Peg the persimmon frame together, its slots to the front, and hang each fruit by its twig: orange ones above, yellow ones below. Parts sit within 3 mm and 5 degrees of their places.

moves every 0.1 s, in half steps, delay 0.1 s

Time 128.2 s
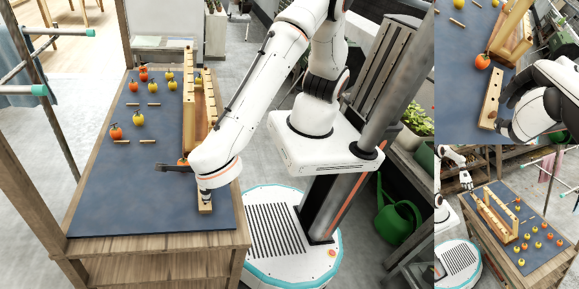C540 R501647369498600502515499599029t522541676i534591678m509592677r486557594l470555584e557521396

hold
hold
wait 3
R500500504
hold
hold
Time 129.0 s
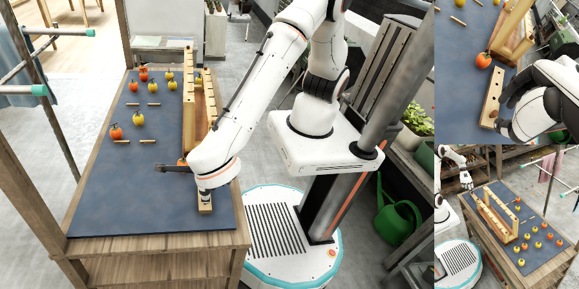C540 R501647369499600501515499599029t522541676i534591678m509592677r486557594l470555584e556521396

hold
R496512500497500499500t500499500
R490524499t500504499i499498499m500498499r500500499l500500499
R493528499t500501500i500498500m500499500r499500500l500500501
R497524499t500502500i500499500r500500499l500501500
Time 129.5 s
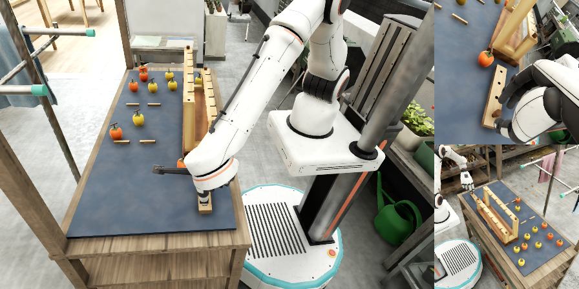C540 R499650369499600500515500599027t522542676i533590677m509591677r486557593l470555584e554523394

R501514502t500508498i500497499m500497499r500501497l500501498
Rt500500501i500500501m500499501r500500501l501500500
Rt500501500i500499500m500499500r500500501
Rt501506499i499496499m500497499r500500498l501500498
Rt500501500i500497500m500498500r500500501l500500501
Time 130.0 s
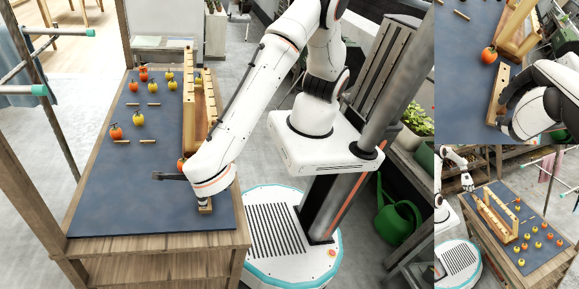C540 R499653369499600500515500599023t522545676i534588678m509589677r486557593l470556584e554524394

Rt500501501i500497501m500497501r500500501l500500501
Rt499499501m500497501
Rt499502501i500495500m500496500
Rt500504500i500494500m500495500
Rt500504500i500494500m500495500
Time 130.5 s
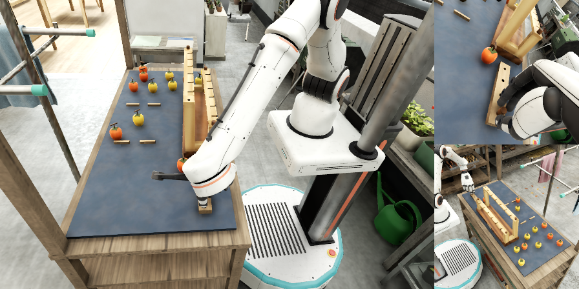C540 R499653369499600500515500599014t521548677i533583678m509584678r486557594l470556585e554524394

Rt500505500i500494500m500495500
Rt500501500i500494500m500495500
Rt500503499i500498499m500499499
Rt501510496i499496497m500496497r500500497l500500497
Rt502518494i498494497m499494496r500500496l501500496
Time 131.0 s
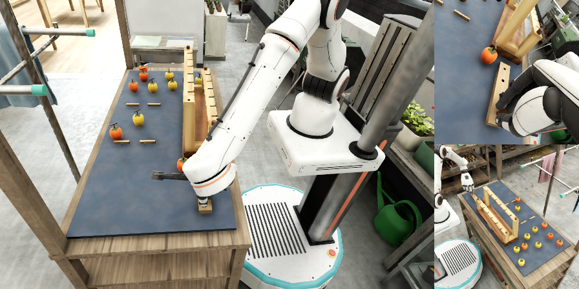C540 R499653369499600500515500599006t521550677i534577678m509580678r486557594l470556585e554524394

Rt502518494i498493497m499492496r500500496l501501496
R501496502i498492497r500500496l501501496
R501478502t501515495m500491496r500500496l501501496
R500458504t500509497i499495498m500494497r500501496
R498446517r500501496l500501497
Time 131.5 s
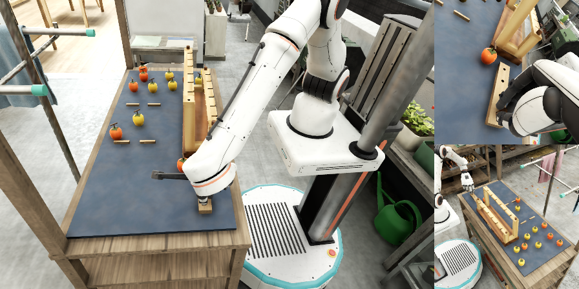C540 R499650369499600500515500599002t522554676i534576677m508580677r486557587l470557578e555522396

R495444532t500510497m500493497r500501496l500501497
R490438552t500513496i498494498m500492497r499501496l500501497
R484434564500500500500t500515496i498493498r499501497l500501497
R483430572t500515495m500491496r499501497
R484430573t500516495i498492497m500490496r500502498l500501498
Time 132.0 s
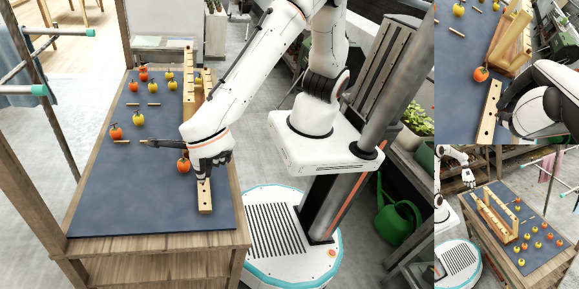C540 R496633381499600499515501599003t522554676i534576678m509580678r486559581l469559573e561512408

R484430573502500499500
R484430573
R483428572
R483430572
R482428574
